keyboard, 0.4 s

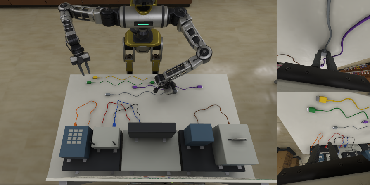R -348 885 577, 20 81 -55, 94 0 34, 28. L 243 1048 525, 57 82 4, -7 0 100, 17. Base. Camera 1864, -1 90 44, 100 1 0

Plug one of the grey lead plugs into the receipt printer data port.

L> d5 r25 s6 e4 x17
